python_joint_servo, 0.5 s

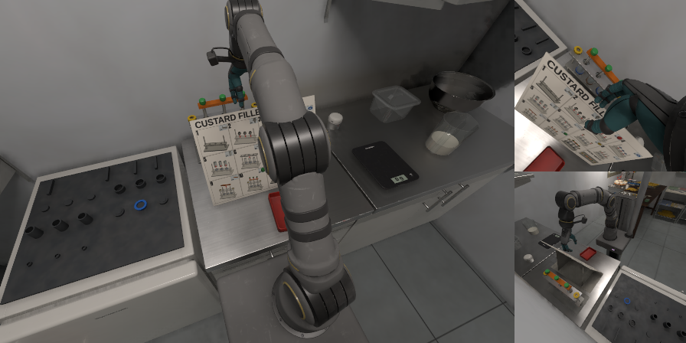R joints -9 26 -17 59 9 79 -5, 542 1 324, -34 0 -94, 94 -1 -34, 35, tips 13 16 105, 20 63 105, 5 64 105. Torso joints 594. Base. Head -19 52. Camera 11 134 690, 59 -21 -78, -33 -94 0
arm.servo_j([-0.160, 0.449, -0.300, 1.023, 0.157, 1.387, -0.088])
arm.gripper.move(0.035)
arm.move_thumb(0.013, 0.016, 0.105)
arm.move_index(0.020, 0.063, 0.105)
arm.move_middle(0.005, 0.064, 0.105)
torso.move(0.594)
base.move(0.000, 0.000, 0.000)
head.move(-0.338, 0.899)

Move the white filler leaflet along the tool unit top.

arm.servo_j([0.076, 0.924, -0.269, 0.274, 0.267, 1.712, -0.136])
arm.move_thumb(0.013, 0.015, 0.105)
arm.move_index(0.020, 0.063, 0.106)
arm.move_middle(0.005, 0.063, 0.105)
